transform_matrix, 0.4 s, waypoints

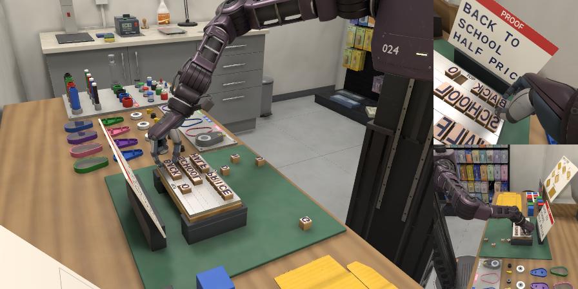R 515 -312 86, 3 17 -98, 98 -22 0, 12, tips 14 23 104, 13 56 105, 5 38 52, -8 36 47, -18 35 43. Base. Camera 861 300 491, -56 -69 -46, -78 63 0
matrix: 0.215 0.976 0.034 0.515 0.961 -0.218 0.172 -0.312 0.175 -0.004 -0.985 0.086; gripper: 0.012; thumb: 0.014 0.023 0.104; index: 0.013 0.056 0.105; middle: 0.005 0.038 0.052; ring: -0.008 0.036 0.047; little: -0.018 0.035 0.043
base: 0.000 0.000 0.000

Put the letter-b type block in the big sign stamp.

matrix: 0.215 0.976 0.034 0.515 0.961 -0.218 0.172 -0.312 0.175 -0.004 -0.984 0.091; gripper: 0.013; thumb: 0.014 0.022 0.104; index: 0.013 0.057 0.105; middle: 0.005 0.038 0.053; ring: -0.008 0.035 0.048; little: -0.018 0.035 0.042
